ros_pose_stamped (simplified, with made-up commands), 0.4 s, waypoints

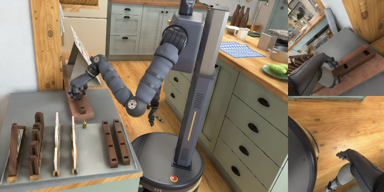R 121 -310 288, -65 17 -74, 69 -29 -66, 96, tips 15 -12 123, 21 106 124, 4 106 125, -13 107 122, -28 104 102. L 501 282 753, 2 0 -100, -82 -57 -1, 23, tips 15 -27 124, 24 -65 126, 6 -65 125, -10 -43 56, -22 -42 51. Base. Camera -10 1325 1413, 14 -87 -48, -97 -22 12
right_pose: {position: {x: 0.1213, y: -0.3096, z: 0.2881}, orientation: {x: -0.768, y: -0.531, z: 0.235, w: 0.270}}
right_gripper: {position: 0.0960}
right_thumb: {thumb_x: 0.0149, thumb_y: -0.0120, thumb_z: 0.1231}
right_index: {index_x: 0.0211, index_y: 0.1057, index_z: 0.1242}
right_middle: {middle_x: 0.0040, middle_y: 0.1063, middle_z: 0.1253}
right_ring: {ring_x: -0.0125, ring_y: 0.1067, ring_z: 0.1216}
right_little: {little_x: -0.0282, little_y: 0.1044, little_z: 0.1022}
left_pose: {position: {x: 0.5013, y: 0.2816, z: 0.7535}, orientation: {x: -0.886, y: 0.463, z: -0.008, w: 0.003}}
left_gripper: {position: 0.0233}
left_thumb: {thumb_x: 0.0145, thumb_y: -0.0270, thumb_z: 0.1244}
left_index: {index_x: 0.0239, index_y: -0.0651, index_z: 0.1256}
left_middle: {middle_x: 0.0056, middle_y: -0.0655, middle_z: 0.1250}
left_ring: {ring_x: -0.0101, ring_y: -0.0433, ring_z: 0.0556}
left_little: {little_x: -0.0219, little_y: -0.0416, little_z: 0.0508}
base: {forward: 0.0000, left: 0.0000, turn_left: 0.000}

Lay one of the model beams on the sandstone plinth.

right_pose: {position: {x: 0.1212, y: -0.3094, z: 0.2882}, orientation: {x: -0.768, y: -0.531, z: 0.236, w: 0.270}}
left_pose: {position: {x: 0.5015, y: 0.2815, z: 0.7520}, orientation: {x: -0.886, y: 0.463, z: -0.007, w: 0.002}}
left_gripper: {position: 0.0349}
left_thumb: {thumb_x: 0.0144, thumb_y: -0.0204, thumb_z: 0.1245}
left_index: {index_x: 0.0239, index_y: -0.0726, index_z: 0.1256}
left_middle: {middle_x: 0.0056, middle_y: -0.0719, middle_z: 0.1252}
left_ring: {ring_x: -0.0101, ring_y: -0.0423, ring_z: 0.0566}
left_little: {little_x: -0.0213, little_y: -0.0412, little_z: 0.0512}
base: {forward: 0.0000, left: 0.0000, turn_left: -0.001}
